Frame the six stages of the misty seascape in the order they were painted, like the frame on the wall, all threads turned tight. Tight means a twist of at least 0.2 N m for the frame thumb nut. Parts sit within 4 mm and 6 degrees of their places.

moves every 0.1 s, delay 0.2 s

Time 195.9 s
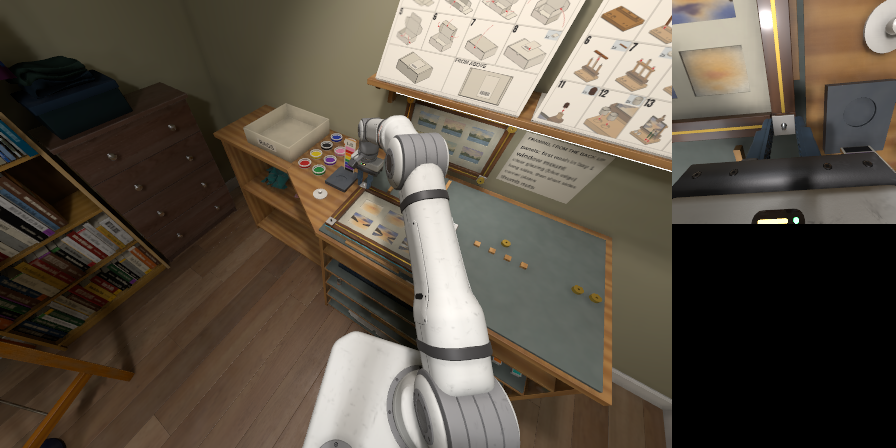C551 R529663429501600499418501558031e537570343

R511480481500497500500
R522484464500495500500
R530490452500489500500
R533498446500483500500
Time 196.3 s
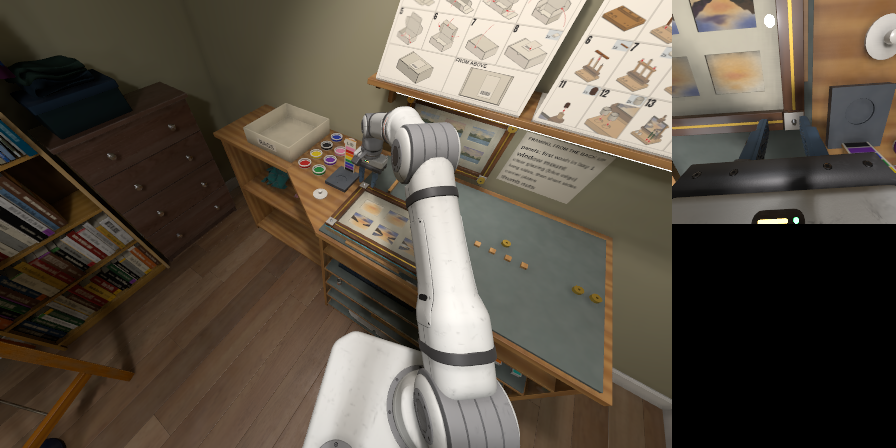C551 R532657423501600500417501555039e539564340

R533502445500480500500
R533502445499479500500
R533502444499479500500
R534503444499479500500
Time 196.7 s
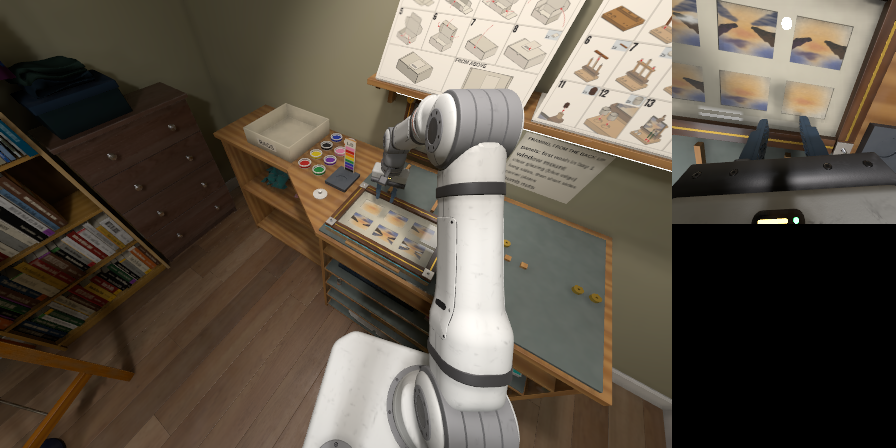C551 R546656400500600501405500532039e545545326

R534503445499479499500
R533503445500478499500
R533503445500478500500
R534502445499479500500
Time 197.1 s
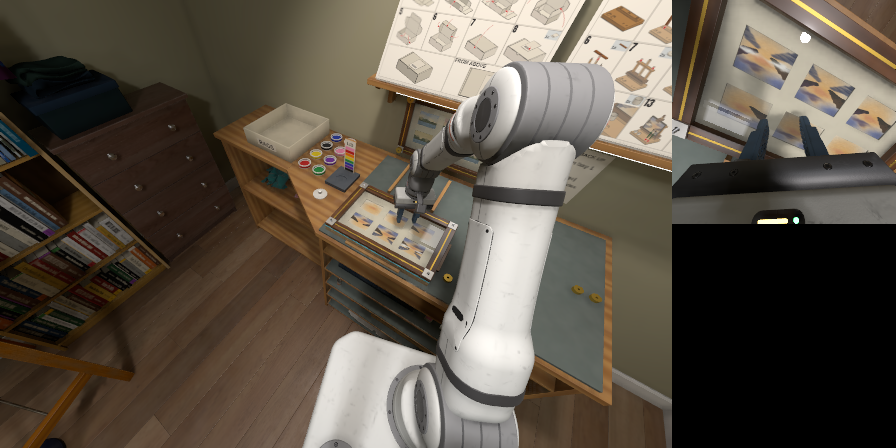C551 R561657376500600500400500500039e552533313

R534502445499479499500
R533503446499480499500
R532503447499483500500
R530505453500488500500
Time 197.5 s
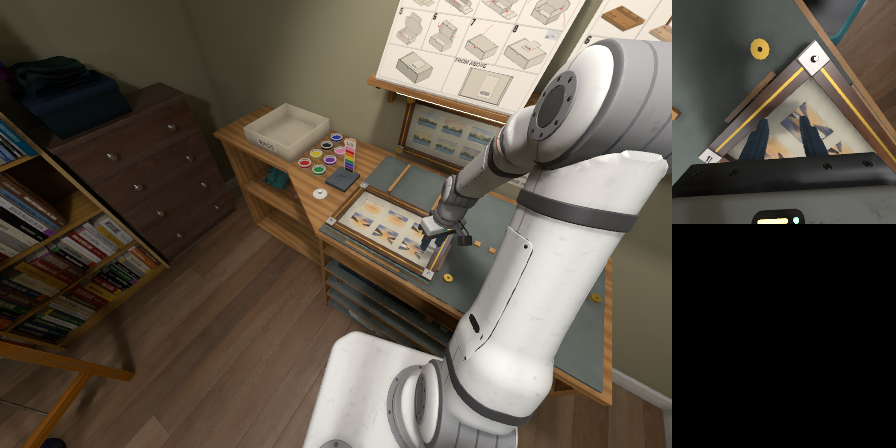C551 R575658352500600500405500468039e559525301

R520511469500494499500
R509515486499498499500
R503511497
hold
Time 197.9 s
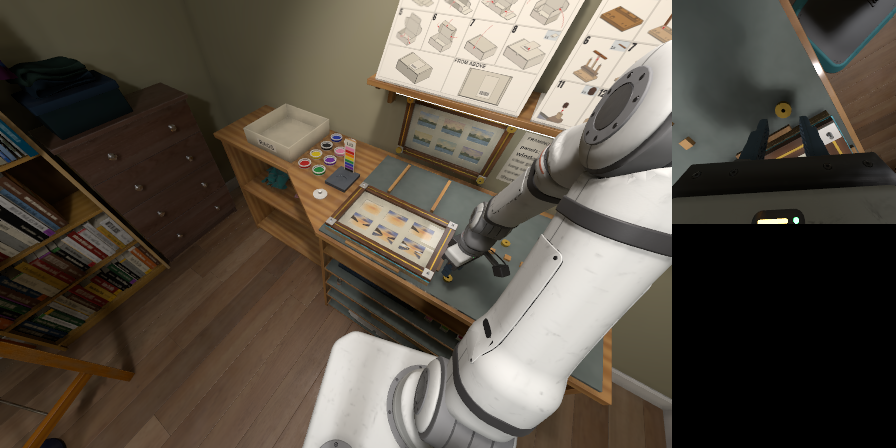C551 R585662335500600500411500455039e565523293

R500500500500500500500
hold
hold
hold
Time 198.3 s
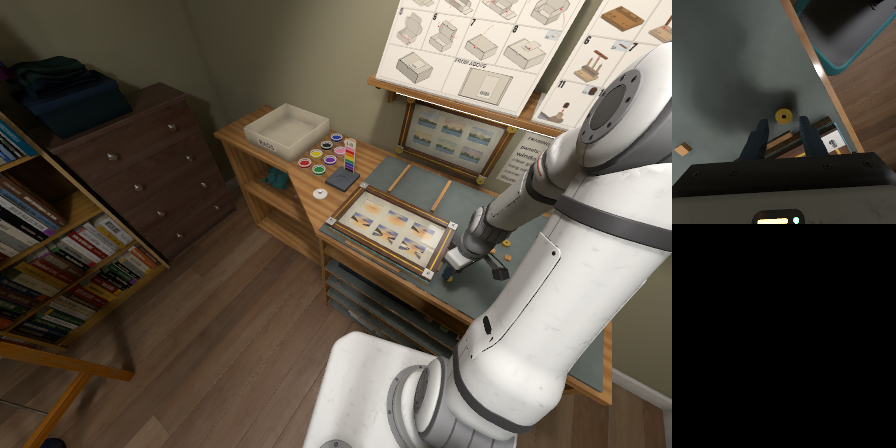C551 R586664334500600500411500454039e567524295

hold
R500505500500501500500
R500510500
R500513499500501500500
R500514499500501500500
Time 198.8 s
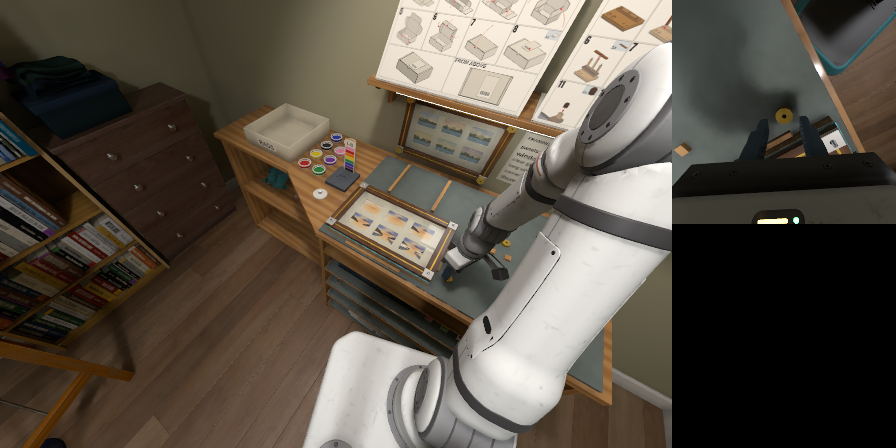C551 R586665334500600500411500455039e567524295

R500513500
R500510501
R500505500
hold
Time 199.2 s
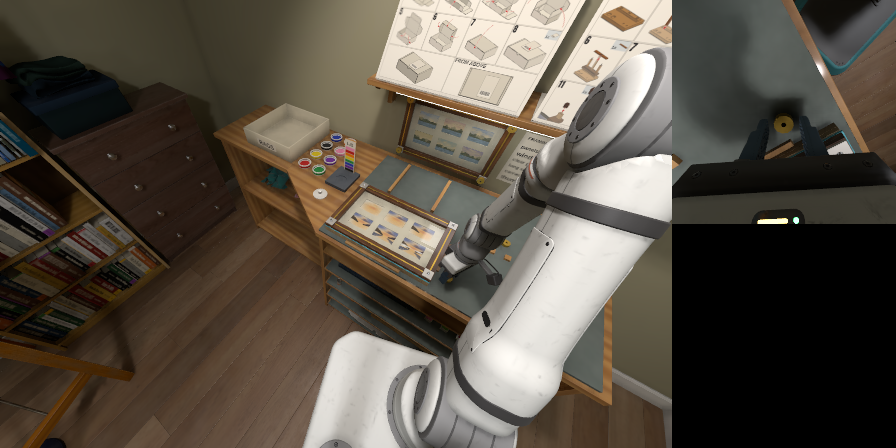C551 R586671334500600500410500456039e569527300

hold
R500500500500500500477
hold
hold
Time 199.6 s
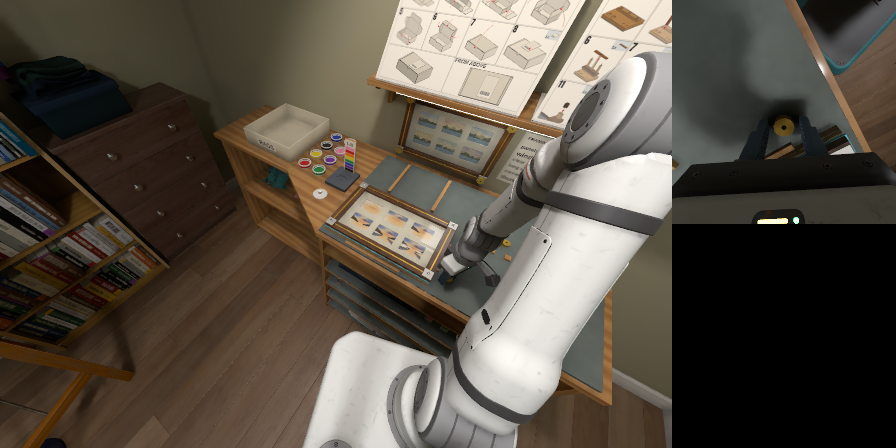C551 R586672334500600500410500456039e570528301

hold
hold
hold
hold
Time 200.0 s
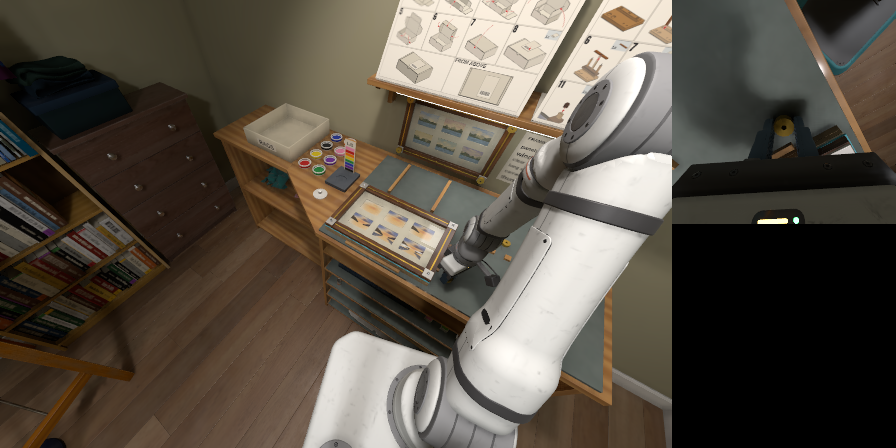C551 R586672334500600500410500456024e570528302

hold
R500491500
R499481501
R490471505500498500500
R478467512500493500500
R464477520500479500500
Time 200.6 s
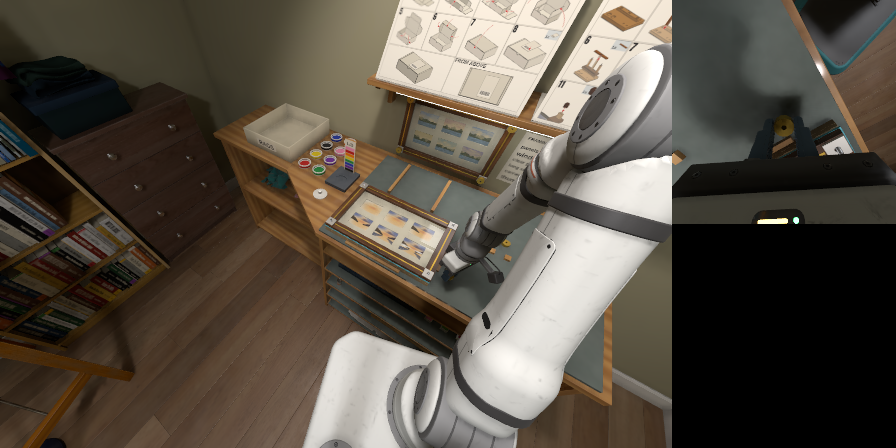C551 R585667335500600500410500456024e568526298

R454490525500464500500
R452496528500455501500
R452497527500452501500
R453497526500451501500
